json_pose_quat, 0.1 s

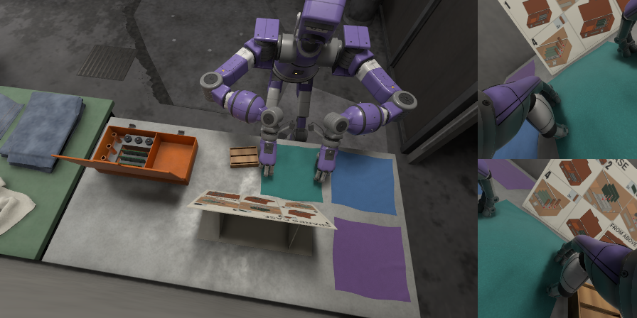R 593 -119 15, 0 0 -100, 100 -1 0, 50, tips 15 14 124, 24 80 125, 6 80 125, -10 41 66. L 593 83 15, 0 0 -100, -100 0 0, 49, tips 15 -14 124, 23 -79 125, 6 -79 125, -10 -41 66. Base. Camera 1062 -193 955, -46 -5 -89, -12 99 1
{"right": {"position": [0.593, -0.119, 0.015], "rotation": [0.000, 0.710, 0.704, 0.002], "gripper": 0.050, "thumb": [0.015, 0.014, 0.124], "index": [0.024, 0.080, 0.125], "middle": [0.006, 0.080, 0.125], "ring": [-0.010, 0.041, 0.066]}, "left": {"position": [0.593, 0.083, 0.015], "rotation": [0.001, -0.706, 0.709, -0.001], "gripper": 0.049, "thumb": [0.015, -0.014, 0.124], "index": [0.023, -0.079, 0.125], "middle": [0.006, -0.079, 0.125], "ring": [-0.010, -0.041, 0.066]}, "base": [0.000, 0.000, 0.000]}

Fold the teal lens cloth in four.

{"right": {"position": [0.593, -0.119, 0.010], "rotation": [0.000, 0.710, 0.704, 0.000], "gripper": 0.051, "index": [0.023, 0.080, 0.126], "middle": [0.007, 0.080, 0.126]}, "left": {"position": [0.593, 0.083, 0.011], "rotation": [-0.001, -0.705, 0.709, 0.001], "gripper": 0.051, "thumb": [0.015, -0.015, 0.124], "index": [0.024, -0.080, 0.125]}}
